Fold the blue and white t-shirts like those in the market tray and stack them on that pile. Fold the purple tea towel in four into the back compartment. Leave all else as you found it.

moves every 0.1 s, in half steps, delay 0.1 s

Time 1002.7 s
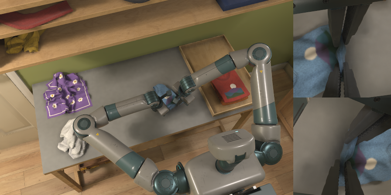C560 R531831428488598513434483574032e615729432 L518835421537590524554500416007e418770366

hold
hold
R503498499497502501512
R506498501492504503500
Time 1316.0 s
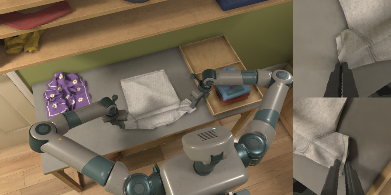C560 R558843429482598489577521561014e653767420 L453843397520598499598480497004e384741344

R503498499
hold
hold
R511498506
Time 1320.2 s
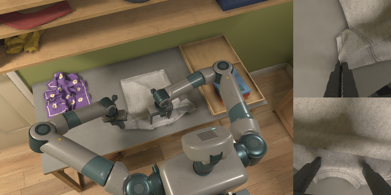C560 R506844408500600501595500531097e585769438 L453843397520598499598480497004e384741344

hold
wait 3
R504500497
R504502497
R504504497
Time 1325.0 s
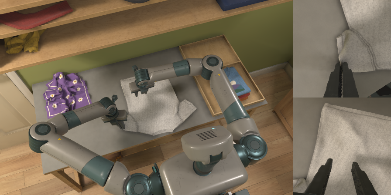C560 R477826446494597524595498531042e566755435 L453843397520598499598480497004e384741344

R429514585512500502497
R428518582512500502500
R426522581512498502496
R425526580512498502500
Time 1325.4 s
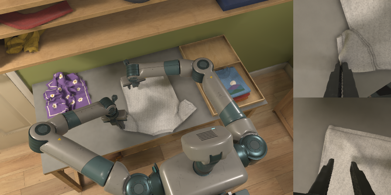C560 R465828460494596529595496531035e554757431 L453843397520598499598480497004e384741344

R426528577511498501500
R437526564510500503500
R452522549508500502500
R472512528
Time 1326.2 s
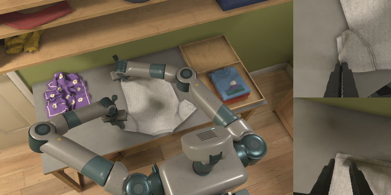C560 R452834473494594535595495531035e538761423 L453843397520598499598480497004e384741344

hold
R499510502
R495524506
R491536509
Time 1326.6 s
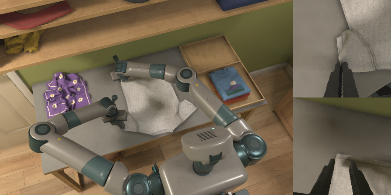C560 R452835474493593535595495531035e537762423 L453843397520598499598480497004e384741344

R490538511502500501500
R490538511
R492534512
R495526506
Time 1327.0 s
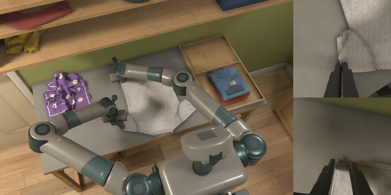C560 R450842476493593535595495531035e533766419 L453843397520598499598480497004e384741344

hold
hold
hold
hold
hold
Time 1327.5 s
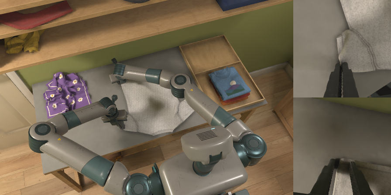C560 R449844477493593536595495531035e531768418 L453843397520598499598480497004e384741344

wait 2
R505500498
R505502498500502500500
R504504500
R504504500
R504504500
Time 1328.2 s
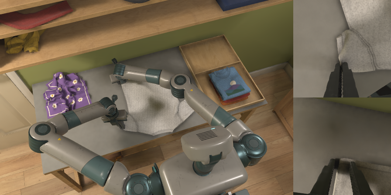C560 R449845477494593536595495530035e531768418 L453843397520598499598480497004e384741344

R504504500500500500492
R506502501
R507502499499498502493
R511502501
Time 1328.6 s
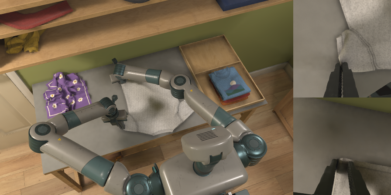C560 R450845477494593536595495530020e531768418 L453843397520598499598480497004e384741344

R512502502499500502494
R514504503500500500500
R512504502
R511502501
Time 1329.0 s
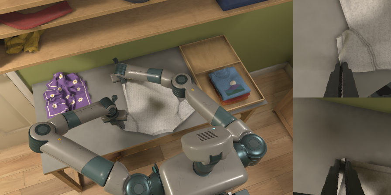C560 R451845478493593535595495531013e533768419 L453843397521598499598479497004e384741344

R511502501500500500493
R512502502500500500493
R511504501
R511504501
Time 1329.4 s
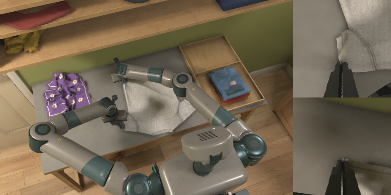C560 R452844478493593536595495531005e534768420 L453843397520598499598480497004e384741344

hold
R509502500
hold
hold
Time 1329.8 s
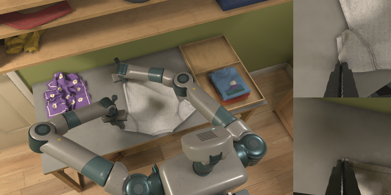C560 R452844478493593535595496531005e535768421 L453843397520598499598480497004e384741344

hold
hold
R507500499499502502500 L506484501499498502500e505488507
R508494497 L512470502501494503500e509474509
R510488498497500505500 L522448505499488506500e514462516
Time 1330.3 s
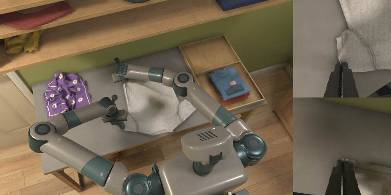C560 R453844478493593535595496530005e536768421 L453841397520598500598480498004e384739345

R513482498494500508500 L535434507500482509500e521454524
R514478498493500510500 L545428510499478511500e531450536
R516478499492500512500 L553430512499478511500e538448544
R518480500494500512500 L561438513497478510500e545450553
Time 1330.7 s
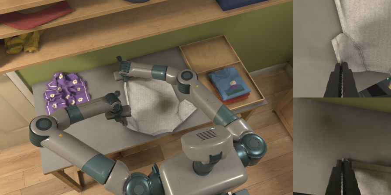C560 R454842478488594532595501530005e541766424 L459831399515599501598485509004e388731349

R521484504494500512500 L568444517498480508500e553452559
R522486505492500512500 L578450520498480508500e560454567
R524488506491500513500 L583456523498480508500e569456572
R527490505491500513500 L586468522498480508500e575466577
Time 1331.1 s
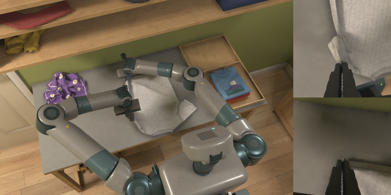C560 R457840479482594528595509530005e549766428 L471823402510599502597490521004e398723359

R527494505493498514500 L586482522498480508500e579472577
R525496504493498514500 L587496523498480508500e585480580
R525498504493498514500 L587506523498480508500
R525500504493500514500 L586516525498480508500
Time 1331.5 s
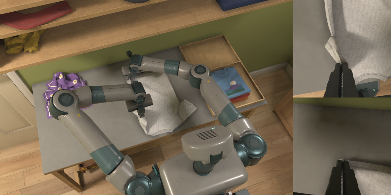C560 R461839480475594524594518530005e557767432 L484821406505600501595495532004e412718372

R524500506493500517500 L587524523498480508500
R525502504493500517500 L583530523497480510500
R522502505493500517500 L579534521497482510500
R523504503492500516500 L571540519495482509500e592522561
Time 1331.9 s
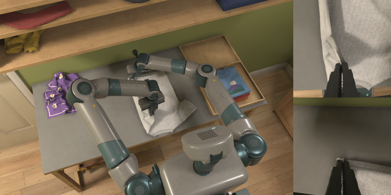C560 R465840481466592521592527529005e566770434 L498825409499600499591501542004e427719384

R522506505492500516500 L566548516496484507500
R521508502492498516500 L561558516498484508500
R521508504493498517500 L556566513498484508500
R517508502494498515500 L545562510499486506500
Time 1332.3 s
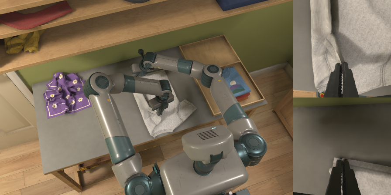C560 R468841482458589517589536528005e574774435 L508834412495600497586506550004e442724392

R512508502496500512500 L532550508500490504500
R509504500 L518530505499494502500
hold
hold
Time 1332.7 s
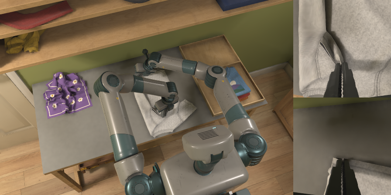C560 R470842482454587515587541528005e578776436 L512841414493600496584508554004e448729396

hold
hold
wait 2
R501498498500500500509 L501498498502500501510
R501496498500500500520 L503498499502500501520
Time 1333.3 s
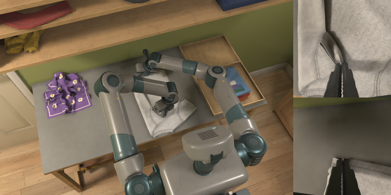C560 R470842482454587515587541528005e578776436 L512841414493600496584508554005e448730396

R503496499 L504496497
hold
L501498498
R501496498 L503500499
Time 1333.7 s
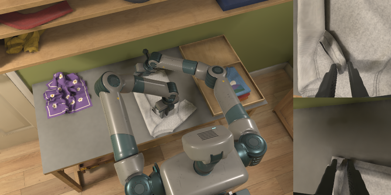C560 R470842482454587515587541528025e578776436 L513841414493600496584508554024e448729396

R509494500 L512502504
R522494505 L526504511
R548494511 L552504522e547516518
R569492518501500498504 L573502533500500500505e568518522
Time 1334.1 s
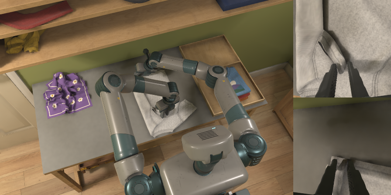C560 R472842483454587515587541528025e581776436 L515842415493600496584508554024e451731397

R579486521502498492500 L584490533500506500500
R584476521501498485505 L585476528500512500500
R581464517502498479500 L579458521502518501503
R580456515504498475500 L577446517502520501505
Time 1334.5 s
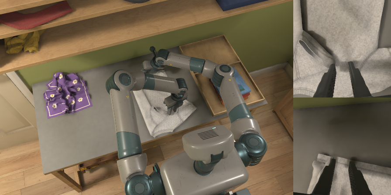C560 R485840487458589516588537529031e590772437 L528840420492600496586509551032e463731400

R580462515504498475500 L578450515503520499500
R580470515502498474500 L579462516503518499500e567496505
R582484516502498474500 L581478517501516498500e569508506
R579490516502498474503 L584490521502516496500e571518507
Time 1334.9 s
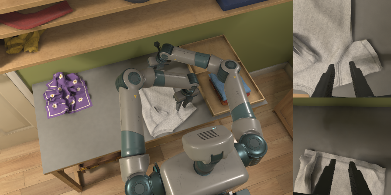C560 R498834489470594517592524530031e594766438 L541833423492600498591509541034e474730400

R579496514502500474500 L586496520500514496500e569526506
R576496515502500474500 L587500518501514494503e570526505
R564498511503500477500 L576500515502512496500e562526503
R550496508502500483500 L559502513502508496500e546524502
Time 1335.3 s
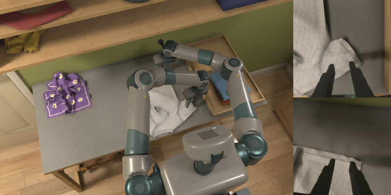C560 R511834492483597518595511531034e597762439 L555832426494600498594507534037e486733401

R529498504501500489500 L535500507
R513498500501500494500 L514500503501502498500
hold
hold
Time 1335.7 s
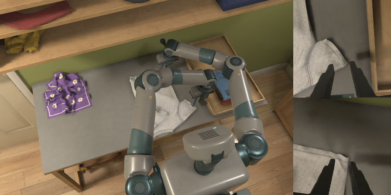C560 R516834493489598518595505531034e597761439 L561833427494600498595506531037e490735401

hold
hold
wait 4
R496498495
hold
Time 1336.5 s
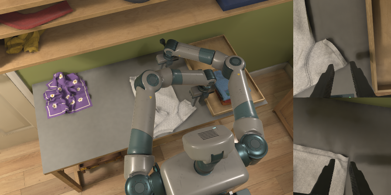C560 R516834493489598519595504531034e597761439 L561833427495600499595506531037e489735401

hold
L497498496
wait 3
R500502500 L498504499
R502510501 L497512501
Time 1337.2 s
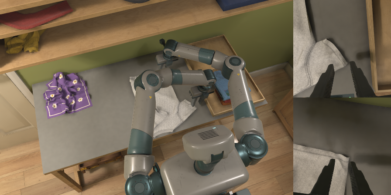C560 R515834493489598519595504531034e597761439 L561833427495600499595506531037e489735401

R503522504498500499500 L496528503
R503534504496500498500 L496538503501500498497
R504540505 L495546504
R504540505496500498500 L495546504
